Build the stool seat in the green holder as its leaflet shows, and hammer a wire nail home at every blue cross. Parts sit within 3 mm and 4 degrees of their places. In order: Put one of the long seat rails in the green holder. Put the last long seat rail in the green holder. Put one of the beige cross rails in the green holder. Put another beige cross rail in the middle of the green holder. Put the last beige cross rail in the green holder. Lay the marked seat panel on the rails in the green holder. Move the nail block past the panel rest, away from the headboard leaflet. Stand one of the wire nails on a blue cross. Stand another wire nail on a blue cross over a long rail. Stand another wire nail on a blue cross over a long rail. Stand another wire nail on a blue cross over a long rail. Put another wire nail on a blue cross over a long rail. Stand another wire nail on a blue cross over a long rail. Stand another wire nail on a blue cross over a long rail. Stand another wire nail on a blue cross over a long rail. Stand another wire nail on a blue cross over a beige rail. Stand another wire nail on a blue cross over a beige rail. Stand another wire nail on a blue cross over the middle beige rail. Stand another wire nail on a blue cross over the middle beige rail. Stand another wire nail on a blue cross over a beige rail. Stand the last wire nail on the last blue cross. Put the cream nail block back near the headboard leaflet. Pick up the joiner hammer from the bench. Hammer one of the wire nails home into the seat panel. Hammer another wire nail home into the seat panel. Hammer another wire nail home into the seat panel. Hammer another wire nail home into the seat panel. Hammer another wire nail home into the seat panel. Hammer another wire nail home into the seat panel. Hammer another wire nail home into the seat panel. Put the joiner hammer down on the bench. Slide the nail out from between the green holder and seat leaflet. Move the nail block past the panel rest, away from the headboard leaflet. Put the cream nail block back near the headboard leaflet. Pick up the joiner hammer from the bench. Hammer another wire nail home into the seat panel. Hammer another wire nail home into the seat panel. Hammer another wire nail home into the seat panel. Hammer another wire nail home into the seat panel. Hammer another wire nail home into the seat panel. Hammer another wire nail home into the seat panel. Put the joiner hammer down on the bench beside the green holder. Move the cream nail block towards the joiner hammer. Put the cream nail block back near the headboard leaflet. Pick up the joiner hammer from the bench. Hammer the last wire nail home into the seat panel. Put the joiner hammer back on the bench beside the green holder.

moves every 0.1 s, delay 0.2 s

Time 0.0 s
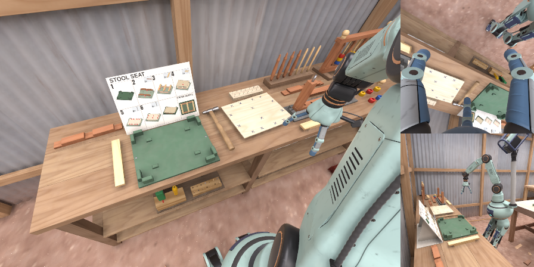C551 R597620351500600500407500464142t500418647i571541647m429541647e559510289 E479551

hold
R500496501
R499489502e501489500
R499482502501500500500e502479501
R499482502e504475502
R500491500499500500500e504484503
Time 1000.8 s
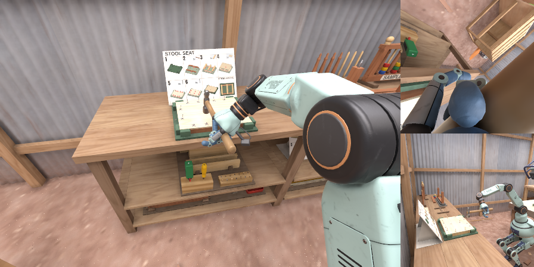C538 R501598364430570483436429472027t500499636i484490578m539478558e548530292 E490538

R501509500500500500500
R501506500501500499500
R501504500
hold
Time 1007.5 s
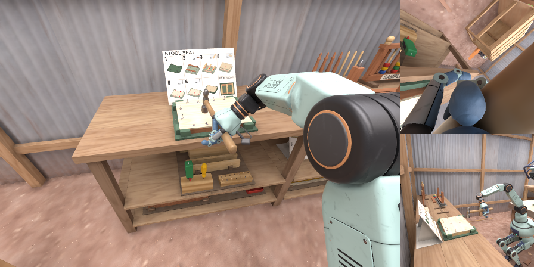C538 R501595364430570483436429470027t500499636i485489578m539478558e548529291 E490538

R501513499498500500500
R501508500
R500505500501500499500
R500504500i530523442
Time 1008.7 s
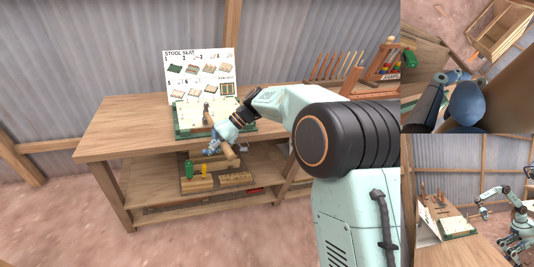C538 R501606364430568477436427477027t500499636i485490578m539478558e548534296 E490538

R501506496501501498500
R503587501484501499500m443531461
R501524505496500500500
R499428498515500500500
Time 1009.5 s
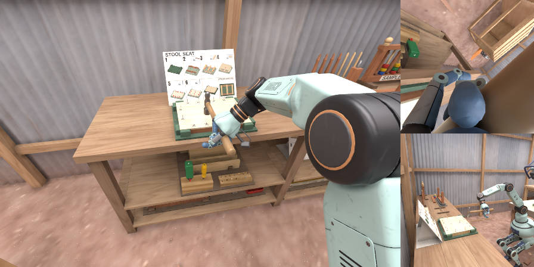C537 R501604364431570482434429474027t500499636i484489578m538478558e548528291 E490538

R499483496499499500500
R503573501483500499500
R500521504494500500500m442530462
R498427498514499500500
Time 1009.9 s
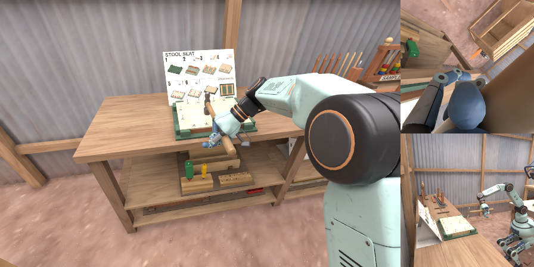C537 R501597364431571486435430470027t500499636i484489578m538478557e548528292 E490538

R498484496499499500500m442529463
R503573501483500499500
R501521504494500500500
R499426497514500500500
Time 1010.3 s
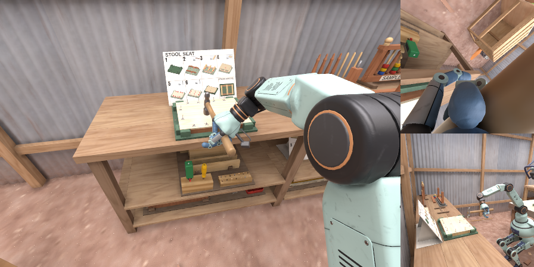C537 R501604364431570482435429474027t500499636i484490578m538478557e548528291 E490538

R498484496499500500500
R502572501483500500500
R500521504494500501500i531523442
R499428498514500500500i531523443
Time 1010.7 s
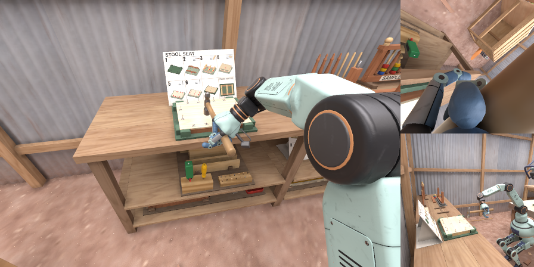C537 R501604364431570482434429474027t500499636i484490578m538478557e548528291 E490538

R499484496499500500500
R503572501483500499500
R500522504494500500500m442528462
R498427498514500500500
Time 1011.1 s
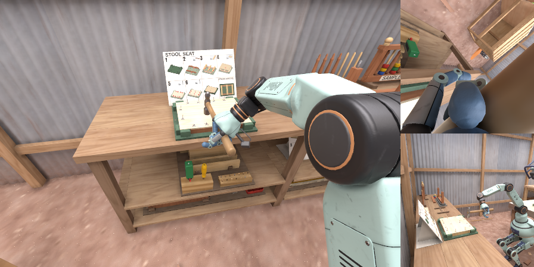C537 R501604364431570482435429474027t500499636i484490578m538478557e548528291 E490538

R499484495499499500500i530524442
R503571501483500499500
R500522504494500500500
R498427498514500500500
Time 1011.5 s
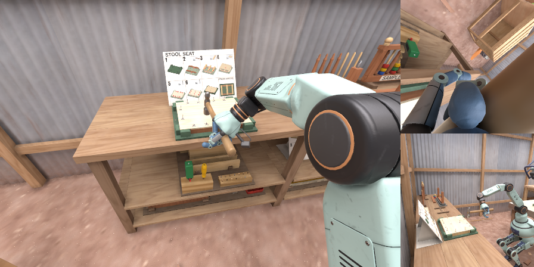C537 R501604364431570482434429474027t500499636i484490578m538478557e548528291 E490538

R498484496499500500500
R503573501483500500500
R501521504495500501500
R499427498514500500500i530524443
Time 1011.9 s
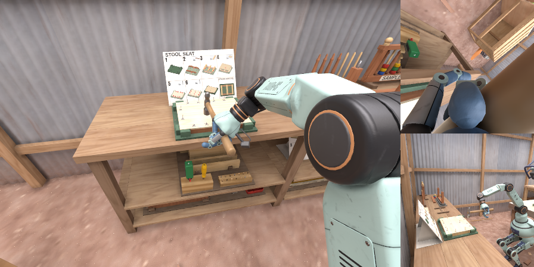C537 R501604364431570482434429474027t500499636i484490578m538478557e548528291 E490538

R498483496498499500500m441528463
R503572501483500499500
R500522504495500500500
R498427498514500500500
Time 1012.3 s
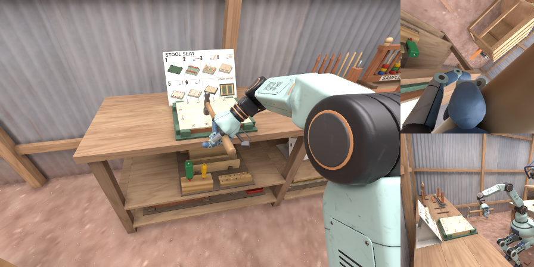C537 R501604364431570481435429474027t500499636i484489578m538478557e548528291 E490538

R499484496498500500500
R503573501483500499500
R500521504495500501500
R498428498514500501500
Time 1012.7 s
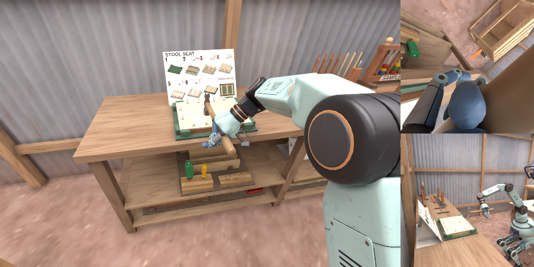C537 R501604364431570482434429474027t500499636i484489578m538478557e548528291 E490538

R499482496499499500500
R503573501483500499500
R500522504494500500500
R499428498514500500500
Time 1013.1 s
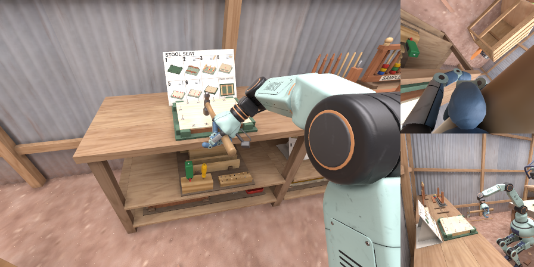C537 R501604364431570482435429474027t500499636i485489578m538478557e548528291 E490538

R499483496499499500500
R503571501483500499500
R500520504494500500500
R498426498514500500500
